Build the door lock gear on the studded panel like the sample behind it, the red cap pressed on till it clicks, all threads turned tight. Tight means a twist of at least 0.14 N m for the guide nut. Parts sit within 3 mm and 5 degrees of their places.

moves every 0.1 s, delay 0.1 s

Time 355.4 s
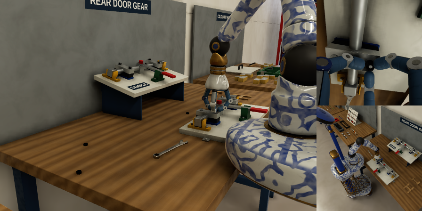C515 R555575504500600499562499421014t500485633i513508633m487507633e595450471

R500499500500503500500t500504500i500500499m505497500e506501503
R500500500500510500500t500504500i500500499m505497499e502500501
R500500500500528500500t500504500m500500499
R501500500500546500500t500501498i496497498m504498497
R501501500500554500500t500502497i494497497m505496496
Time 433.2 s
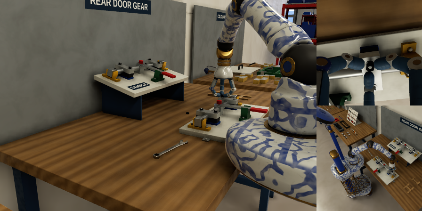C515 R575575565501600500585499552019t500483632i515509632m485509632e575475493

R501500500500445500500
R501499500500445500500
R500499500500445500500
R500500500500445500500
R501500499500445500500
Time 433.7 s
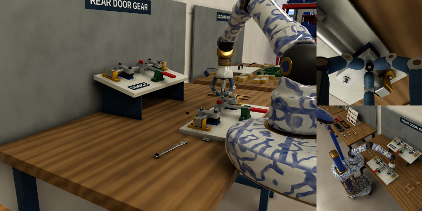C515 R575575565501600500499500600019t500483632i515509632m485509632e583474494

R501500500500445500500
R501500500500445500500
R500500500499445500500
R500500500500445500500
R500500501500445500500
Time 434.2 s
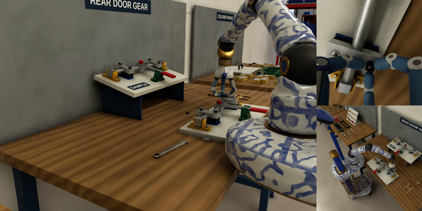C515 R576575565500600499414500551019t500483632i515509632m485509632e590474495

R501500500500445500500
R500500500500445500500e517505503
R500500500500445500500
R500500501500445500500
R500500500501445500500
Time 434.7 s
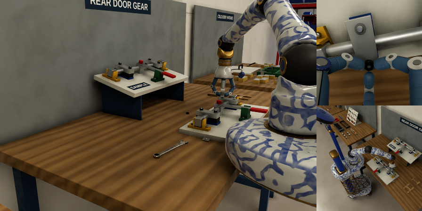C515 R576575565500600499412500453019t500483632i515509632m485509632e598477496

R500500500501445500500
R500499500500445500500
R499500501500444500500
R499500500500448500500
R500500500500468500500
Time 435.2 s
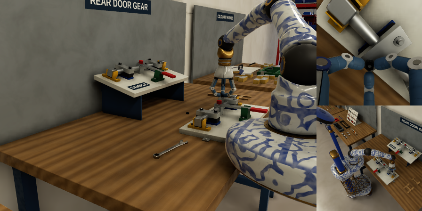C515 R576575566500600499495499400019t500483632i515509632m485509632e605480497

hold
R500500500500498500500
hold
hold
Rt500503500i498499500m502499500
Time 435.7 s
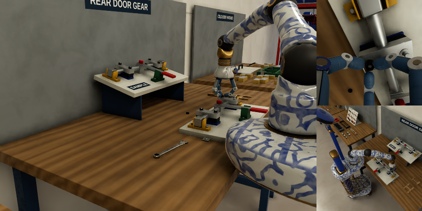C515 R576575565500600499515499401019t500483632i515509632m485509632e605480497

R501499500500501500500t500505500i497498500m504498500
R501499500500504500500i496498500m504498500
R500500500500511500500t500504500i496498500m504498500
R500500500500529500500t500504501i496498501m504498500
R500500500500546500500t500499500i501500500m501500500
R500501499500553500500t500501498i497498497m504497497
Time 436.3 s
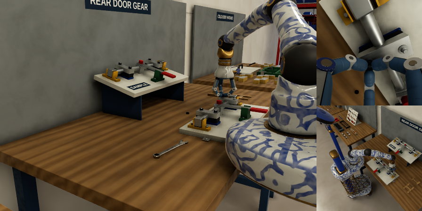C515 R576574565500600499484499401009t500489633i511506633m489507633e603479497

R500502499500555500500t500502497i495498496m504497496
R500501500500556500500i495498497
R500500500500556500500
R500500499500555500500t500502499e490496498
R500500499499555500500
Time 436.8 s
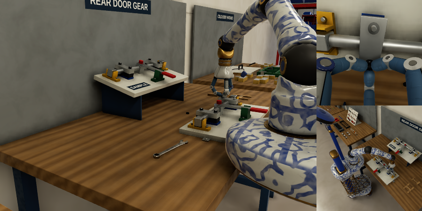C515 R576575565500600500407500463009t500488631i511506632m489506632e596475495

R500500499499556500500
R500501500500556500500
R500501499500555500500
R500500499500555500500
R500500499500556500500
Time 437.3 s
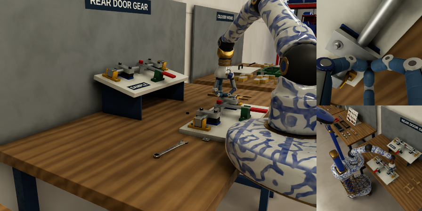C515 R576575565500600500420500561008t500488631i510506632m489506632e589474494

R500500499500556500500
R499500500500556500500t500502499m505497497
R499501500500555500500i496497497m506497497
R499501500500555500500t500503498i495496496m506497496
R499501500500555500500t500504498m507496496
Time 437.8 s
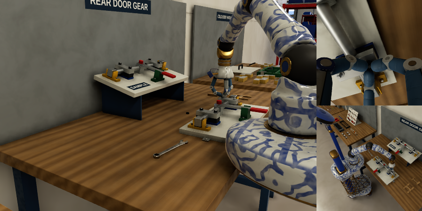C515 R576575565501600500512500599008t500489631i510506632m489506632e580474494

R499501500500556500500i494495495m508496495
R499501500500556500500i493495495
R500501500500555500500t500505497i492495494m509495494
R500501500500555500500
R500501500501555500500
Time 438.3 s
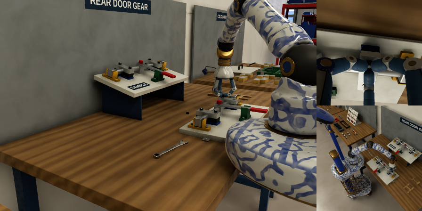C515 R575575565500600499591500540008t500489631i510506632m489506632e573476493

R499501500501556500500
R499501500500556500500
R499501500500555500500e490505500
R500501500500555500500
R500501500500556500500
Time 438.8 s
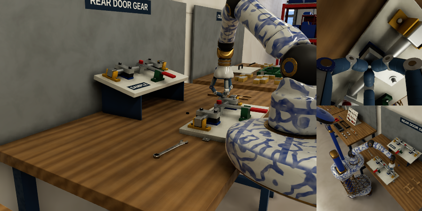C515 R576575565500600500581500442008t500489631i510507632m489506632e567478492

R500501500500556500500
R500500500500551500500
R500500500500532500500
R499501500500512500500
Ri492494494m510495493
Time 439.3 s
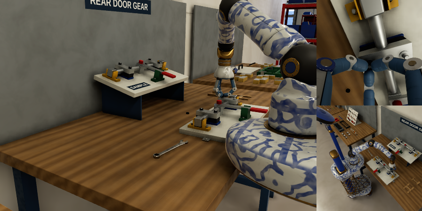C515 R576575565500600500514500401008t500489632i510506632m489506632e562481492

hold
Rt500504497i494495495m507496495
R500500500500498500500t500501499i498498498m503499498
R499500500500497500500t500499500i501500500m499500500
R499501500500494499500t500498500i501501500m499501500
R500501500500487499500t500497500i502501500m497501500
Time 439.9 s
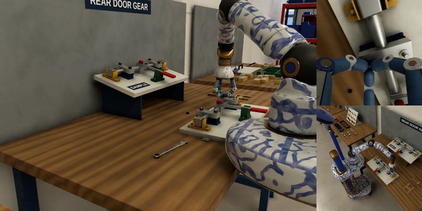C515 R575575565500600500517500401009t500488631i511507632m489506632e562480492

R500500500500470500500t500497500i502502500m497502500
R500500500500454500500t500497500i503502500m497502500
R500500500500447500500
R500500500500445500500
R500499500499444500500t500499501i501500501
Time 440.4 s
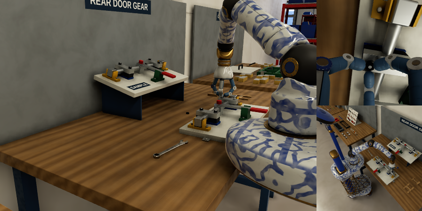C515 R575575565501600500577499436017t500484632i514509632m485508632e567478492

R500499499500445500500t500499501
R500500499500445500500
R500500499500445500500t500499500
R500499500500445500500
R500499500500445500500
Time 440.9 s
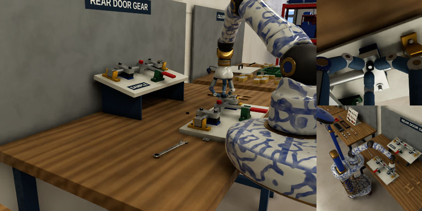C515 R575575565500600500594500534019t500483632i515509633m485508632e574475493

R500500500500445500500
R500500500500445500500
R501500499499445500500
R501500499499445500500
R501500500500445500500
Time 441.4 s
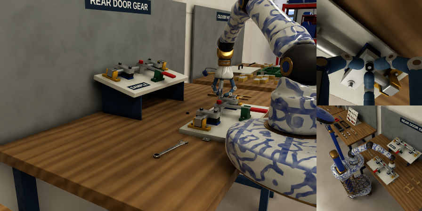C515 R576575565500600499520501598019t500482632i515509633m485508632e582474494

R500500500500445500500
R500500500500445500500
R500500500500444500500
R501500500500444500500
R501500500500445500500
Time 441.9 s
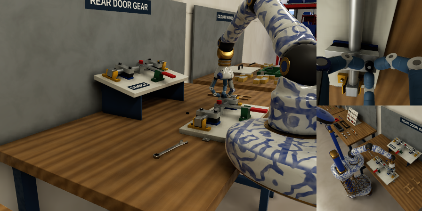C515 R576575565500600500426501567019t500482632i515509633m485508632e589474495

R500499500500445500500
R500499500500445500500
R500500501500445500500
R500501501500445500500
R500500500500445500500e517506503
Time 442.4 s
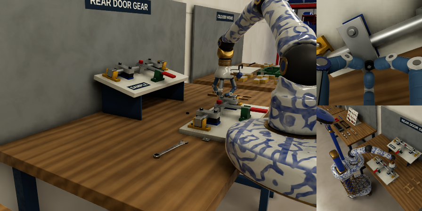C515 R576575565500600499404500471019t500482632i515509633m485508632e596476496

R500499500501445500500
R500500501501445500500
R499500500500445500500
R500500500500445500500
R500500500500449500500
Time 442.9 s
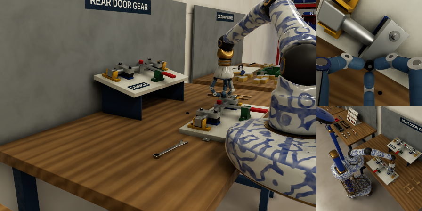C515 R576575565501600499475500403019t500482632i515509633m485508632e604479497

R500499500500468500500
R500499500500488500500
hold
hold
Rt500503500i498498500m502499500
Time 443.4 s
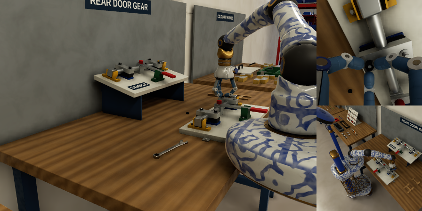C515 R576575566501600499514499401019t500482632i515509633m485508632e606480497

R499500500500502500500t500505500i496497500m504498500
R499500500500505500500i496497500
R500500500500511500500t500504500i496497500m504498500
R501500499500528500500t500504500i500500499m504498500
R500501499500545500500t500504500i500501499m499500500
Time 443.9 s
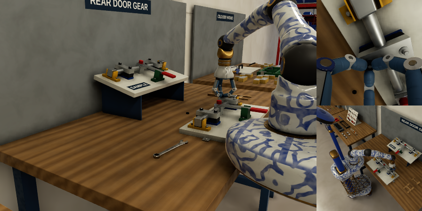C515 R576575565500600500493500400009t500488633i512506633m489507633e604479497

R500501500500554500500t500501499i496499498m502498498
R500501499500556500500t500502497i494497497m504497496
R500501499500556500500m505497497
R500501499500555500500
R500501499499555500500t500503498
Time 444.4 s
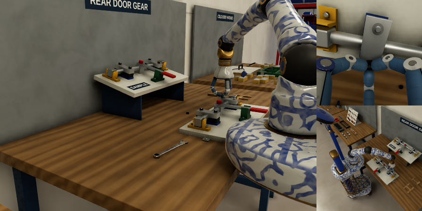C515 R576575565501600500411501454009t500488632i511506632m489506632e597476496

R500501500499556500500
R500501499500556500500
R500501499500555500500t500504498i495496497m506498497e490497498
R500501499500555500500
R500501499500555500500
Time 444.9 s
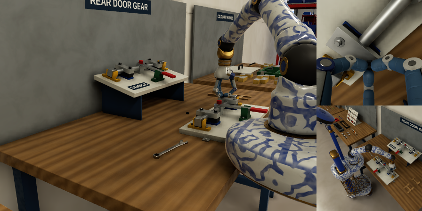C515 R576575565500600500415500553009t500488632i510506632m489506632e590474495

R499501499500556500500t500504497i494495496m508497496
R499501499500556500500
R499501499500555501500t500505497i493495495m509497495
R499501499500555501500t500506496i492494494m510496494
R499501499499556500500
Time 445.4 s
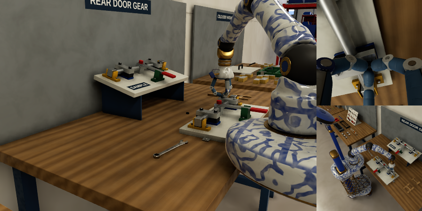C515 R576575565500600500502500600008t500489632i510506632m489506632e582474494

R499501500499556500500t500506496i491493494m511496493
R499501500500555500500
R499501500500555500500
R499501500500555500500
R499501500500555500500
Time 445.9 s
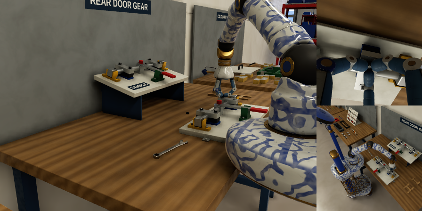C515 R575575565500600500587500550008t500489632i510506632m489506632e574475493

R499501500500556500500
R499501500500556500500
R499501500500555500500
R499501500500555500500
R499501500500555500500
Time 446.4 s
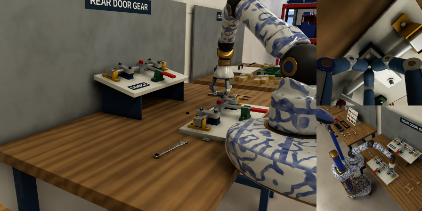C515 R575575565500600500587500451008t500489632i510506633m489506632e567478492

R500501500500555500500
R500501500500556500500
R500501500500552500500
R499501500500532500500
R499501500500512500500i492492494m511497493
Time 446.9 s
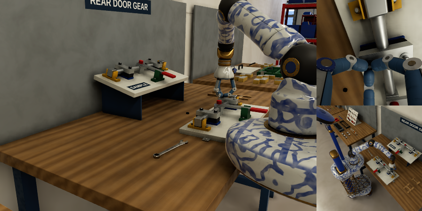C515 R576575565500600500516500401008t500489632i510506633m489506632e561481492

hold
hold
R499501500500498500500t500505497i494494495m508498495
R499501500500496500500t500502499i498498499m503499499
R499501500500493500500t500499500i501500500m499500500
